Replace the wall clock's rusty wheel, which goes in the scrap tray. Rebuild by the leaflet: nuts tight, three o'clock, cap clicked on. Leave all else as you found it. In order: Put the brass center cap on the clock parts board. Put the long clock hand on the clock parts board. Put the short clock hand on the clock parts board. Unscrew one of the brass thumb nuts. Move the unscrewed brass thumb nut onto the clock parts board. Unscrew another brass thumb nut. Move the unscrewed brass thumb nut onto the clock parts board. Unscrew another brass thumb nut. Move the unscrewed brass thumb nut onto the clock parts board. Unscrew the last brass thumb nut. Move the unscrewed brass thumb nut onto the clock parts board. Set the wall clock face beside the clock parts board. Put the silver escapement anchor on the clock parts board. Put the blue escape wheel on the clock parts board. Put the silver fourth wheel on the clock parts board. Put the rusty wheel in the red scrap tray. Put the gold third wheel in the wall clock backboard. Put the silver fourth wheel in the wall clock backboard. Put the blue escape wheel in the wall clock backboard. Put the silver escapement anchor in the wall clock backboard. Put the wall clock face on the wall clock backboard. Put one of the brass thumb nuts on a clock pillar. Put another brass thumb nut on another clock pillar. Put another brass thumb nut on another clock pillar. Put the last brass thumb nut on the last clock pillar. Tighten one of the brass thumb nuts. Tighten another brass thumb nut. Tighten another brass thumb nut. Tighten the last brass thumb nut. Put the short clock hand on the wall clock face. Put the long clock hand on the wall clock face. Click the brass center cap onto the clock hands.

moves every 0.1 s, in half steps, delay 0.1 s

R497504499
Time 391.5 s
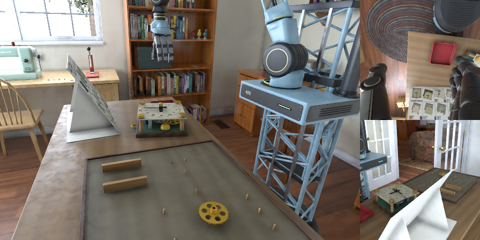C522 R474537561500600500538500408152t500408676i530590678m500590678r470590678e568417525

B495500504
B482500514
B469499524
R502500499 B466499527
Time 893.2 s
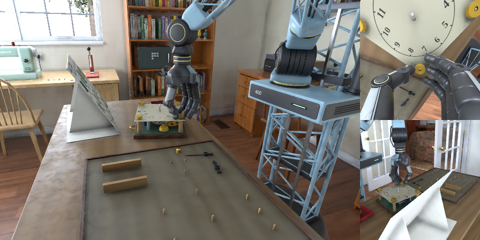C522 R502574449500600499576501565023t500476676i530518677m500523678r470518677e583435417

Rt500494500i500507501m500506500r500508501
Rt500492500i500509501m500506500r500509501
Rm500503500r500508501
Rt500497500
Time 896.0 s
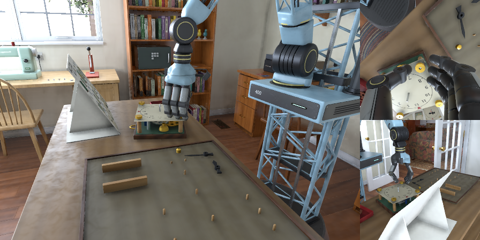C522 R502572449500600500470500405037t500469676i530529678m500529678r470529678e571417463

R496504500500402500500
R498502500500402500500
R498502500500400500500
R498502500500400500500
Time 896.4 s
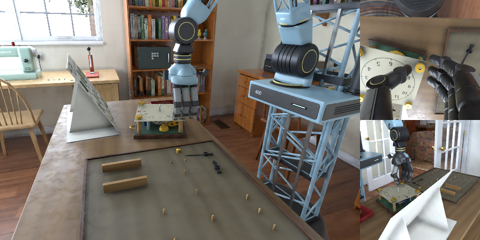C522 R502572449499600500537500407037t500469676i530529678m500529678r470529678e569417468

R496504500500400500500
R496506498500402500500e516488529
R498508498500406500500t500503500i500498500m500497500r500497500
R498508500500412500500t500507500i500494500m500493500r500494500
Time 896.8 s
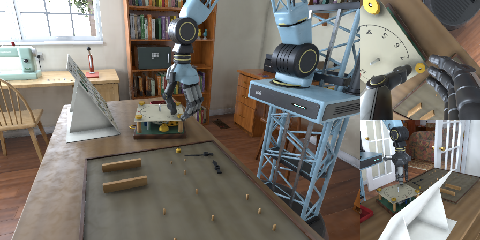C522 R502573449499600500588500453037t500469676i530529678m500529678r470529678e568417473

R498508500500426500500t500510500i500491500m500490500r500490500
R498506500500448500500t500505500i500491500m500495500r500495500
R498506498500470500500t500505500i500496500m500495500r500495500
R498504500500486500500t500501500i500501500m500498500r500499500
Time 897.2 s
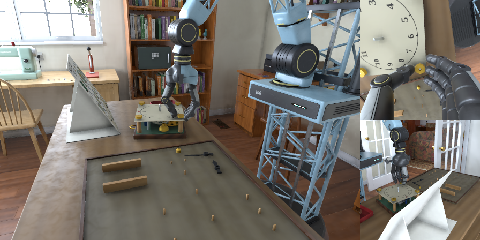C522 R502573449499600500600501497023t500476676i530521678m500522679r470521678e566417477

Rt500504499i500501500m500497499
Rt500506498i500499499m500495498r500498499
Rt500507497i500497499m500494498r500497499
R498504500500502498500
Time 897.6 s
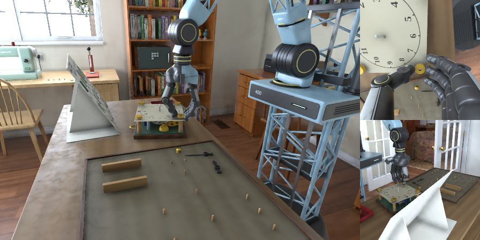C522 R502574449499600500600501501022t500477676i530521677m500522678r470519678e565417477

R498504498500506498500t500507497m500494498r500498499
R498504498500514500500t500507498i500498500
R498502500500530500500i500499500
R500502500500548500500m500493498
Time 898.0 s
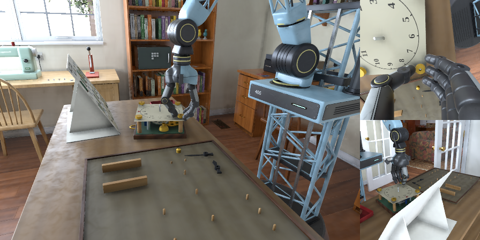C522 R502574449499600500600501495021t500478675i530518677m500522678r470517677e565417477

R498504500500572500500
R498502498500590500500
R498502498500600500500
R498504498500602498500e535488480
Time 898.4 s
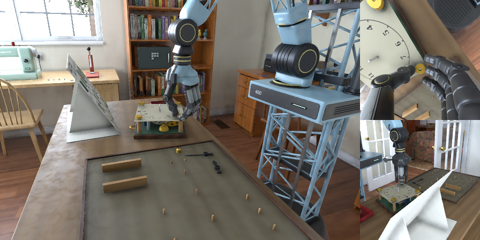C522 R502574450499600500584500445021t500478675i530518677m500522678r470517676e566417474

R498504498500600500500
R498504498500600500500
R498502500500600500500
R498504500500602498500
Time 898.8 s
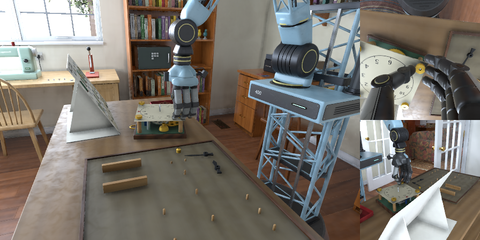C522 R502574450499600499528500404021t500478675i530518677m500522678r470517676e569417468

R498504498500602500500
R498504498500602500500
R498502498500600500500e535490482
R498504498500600500500
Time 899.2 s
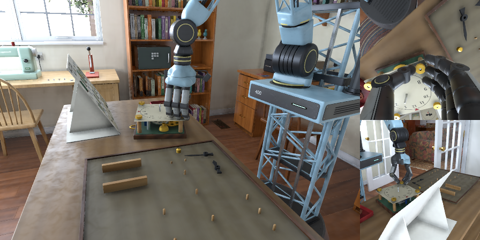C522 R502574450499600499458499409020t500478675i530518677m500522678r470517676e570417463

R498504498500602500500r500499500
R496502498500602500500
R496502498500600500500
R496504498500600500500i500499500m500493498
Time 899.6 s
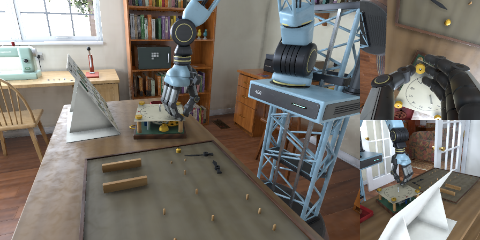C522 R502574449500600500409500459020t500478675i530518677m500522678r470516676e572418456

R496504500500602500500e535496478
R496504500500604500500
R496504498500604500500
R496504500500604500500
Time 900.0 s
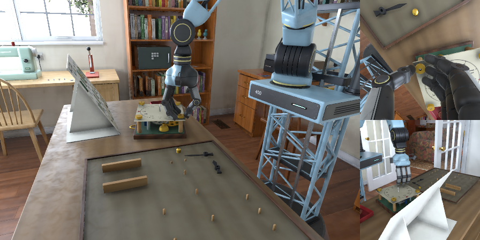C522 R502574449500600499404500529020t500478675i530517677m500522678r470516676e575420449

R496504500500606500500
R496504500502606500500e536502466
R496504500502606500500m500492498
R496504500500606500500
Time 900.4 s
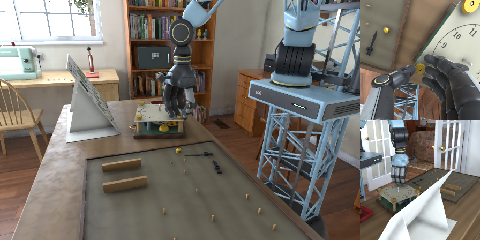C522 R502574449500600500457500590020t500478675i530517677m500522679r470516676e578424437

R496504502500608500500e536508460
R498504502500608500500
R498504500502608500500t500507498
R498504500500606500500t500506498m500494498
